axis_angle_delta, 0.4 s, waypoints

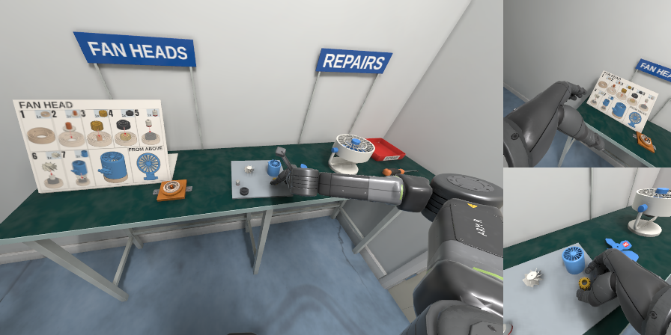R 539 -355 29, 54 26 -80, 42 -91 0, 23, tips 15 20 125, 15 73 126, 6 43 75, -10 40 66, -22 39 59. L 379 436 285, 58 -64 -50, -80 -56 -22, 96, tips 15 12 123, 21 -106 124, 4 -106 125, -13 -107 122, -28 -104 102. Base. Head -25 32. Camera 152 -37 482, 68 -35 -64, -41 -91 6

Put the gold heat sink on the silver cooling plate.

right position: -0.1 0.0 -0.4; gripper: 1.6; thumb: 0.0 0.6 0.0; index: 0.0 -0.4 0.0; middle: 0.0 0.0 0.0; ring: 0.0 0.0 0.0; little: 0.0 0.0 0.0
left position: 0.0 0.0 0.0; rotation: 0.30 -0.95 -0.09 0.1
base: 0.0 0.0 0.0
